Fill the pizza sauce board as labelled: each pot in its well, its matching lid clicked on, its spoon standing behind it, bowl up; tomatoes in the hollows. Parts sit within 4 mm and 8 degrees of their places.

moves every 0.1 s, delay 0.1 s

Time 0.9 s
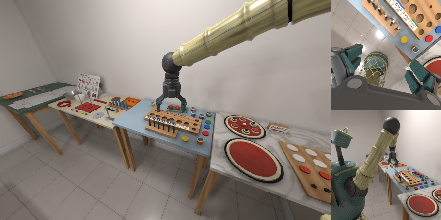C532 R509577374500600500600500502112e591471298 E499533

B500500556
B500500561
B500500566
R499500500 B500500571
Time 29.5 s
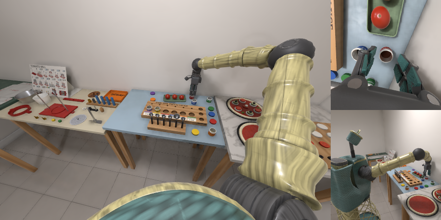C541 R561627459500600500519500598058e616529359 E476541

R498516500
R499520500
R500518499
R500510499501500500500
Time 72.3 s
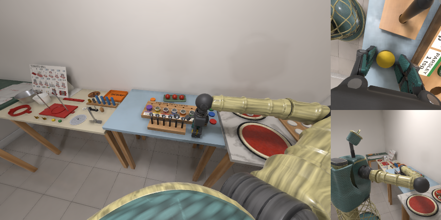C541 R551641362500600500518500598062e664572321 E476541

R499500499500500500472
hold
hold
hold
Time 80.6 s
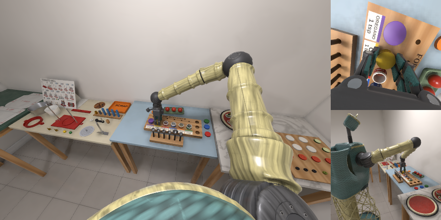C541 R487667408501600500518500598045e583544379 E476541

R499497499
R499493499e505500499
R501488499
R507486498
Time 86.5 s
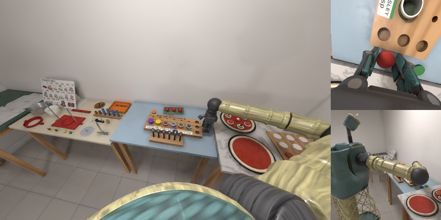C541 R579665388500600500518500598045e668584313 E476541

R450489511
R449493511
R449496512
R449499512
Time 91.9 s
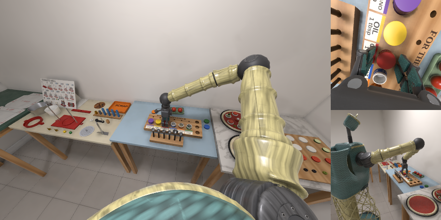C541 R503667406500600499518501598062e599545374 E476541

R514479499500489500494
R525484500500485500500
R534492500500482500500e535504483
R539498500500481500500e539509481
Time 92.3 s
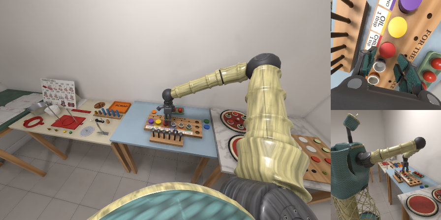C541 R509659406500600500504500600056e608543369 E476541

R540502499500481500500e536510481
R539503499500481500500e534510480
R538502499500482499500e534511479
R538502499500482499500
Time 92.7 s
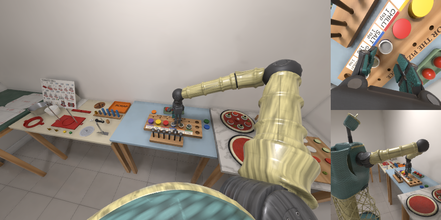C541 R526659406499600500475500597056e624547361 E476541

R539502500500481500500
R539503500500481500500
R539503499500481499500
R539502499501481499500
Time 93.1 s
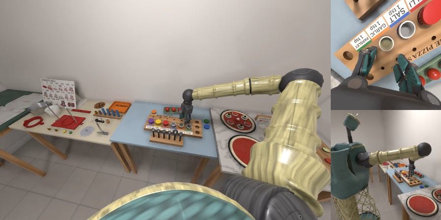C541 R543660406499600500449500586056e638553351 E476541

R538502499501482500500e530520472
R539503499500482499500e527521473
R539503500500481499500e525521473
R538502500500481499500
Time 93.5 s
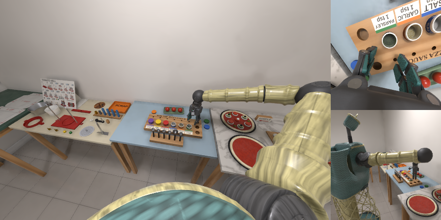C541 R560661406499600500427499569056e651561339 E476541

R538502499500481499500
R538503499500481500500
R539504500500482500500
R537508500500482499500
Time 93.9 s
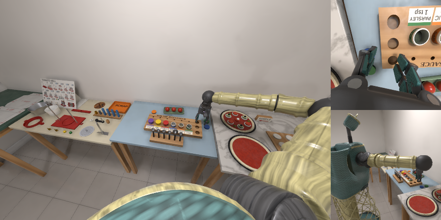C541 R577663406499600500411499545056e661571326 E476541

R532513499500483499500
R520515499500486499500
R509513499500490499500
R502507500
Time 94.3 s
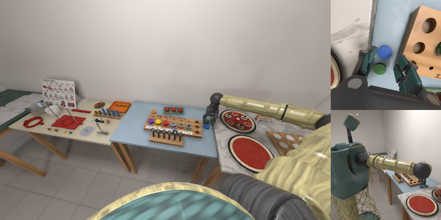C541 R590668406499600500402499522056e666579317 E476541

hold
hold
hold
hold
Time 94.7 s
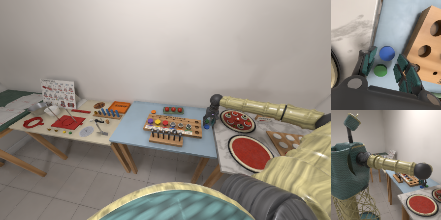C541 R590670405500600500402500518056e664579317 E476541

hold
R498499499
R497499499
hold
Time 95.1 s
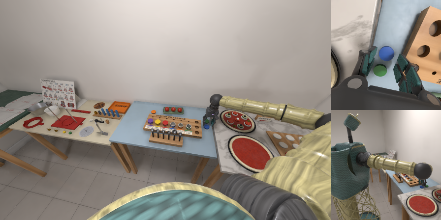C541 R589670405500600500402500518056e664579317 E476541

hold
hold
R500508498
R500516497501500501500
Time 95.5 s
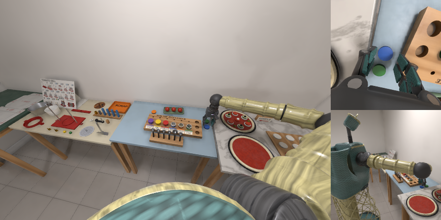C541 R590669405500600500402500518056e666579318 E476541

R501521498
R501520498
R499512499
hold
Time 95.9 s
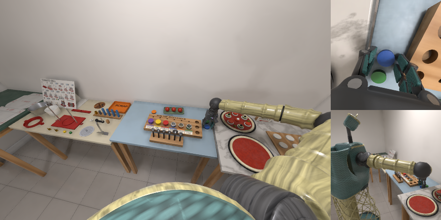C541 R590677405499600500402499518056e665578319 E476541

hold
hold
R498499499
R498500499500500500478
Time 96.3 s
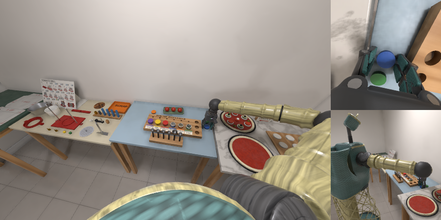C541 R589678404499600501402499518056e663578319 E476541

R499500499
hold
hold
hold
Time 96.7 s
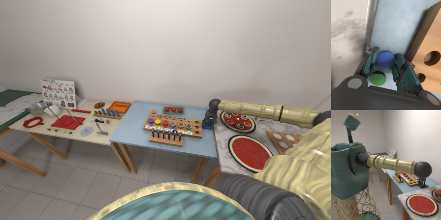C541 R589678404499600501402499518045e664578319 E476541

hold
hold
hold
R502501500
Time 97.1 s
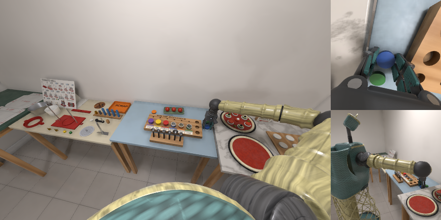C541 R590678405499600501402499518045e665578320 E476541

R502501500
hold
hold
R500494500500502500500
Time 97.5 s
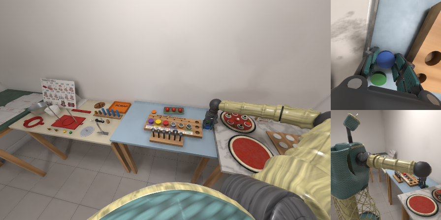C541 R591678405499600500402499518045e665578319 E476541

R499486500500506500500
R495477500500511500500
R490472499500515499500
R483472499500517499500
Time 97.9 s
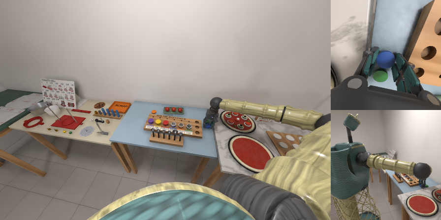C541 R590673405499600501404499527045e666580317 E476541

R477476499500517500500
R471482499500517500500
R468489498499518500500
R466494498499518500500
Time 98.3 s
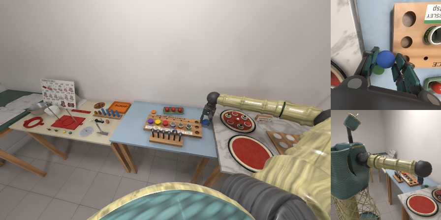C541 R581664404499600501414499550045e662575321 E476541

R465496499500518500500
R465497499500518500500
R467498499500518501500e482484522
R468499499500518501500e482487521
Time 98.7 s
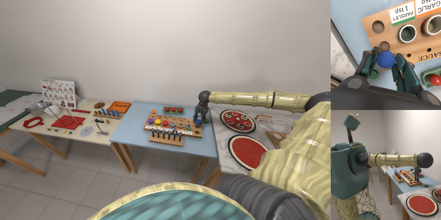C541 R566662404500600500431500572045e655564333 E476541

R468499499501518501500e480487522
R468499499500517501500e478485523
R468499499500517501500e477485522
R466498499500518500500e475486523
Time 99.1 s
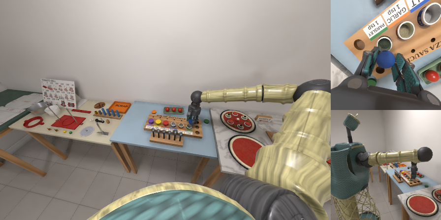C541 R553661404500600500452500588045e647558343 E476541

R466497498500518500500
R466497498500518500500
R467498499500518500500
R467498499500518500500
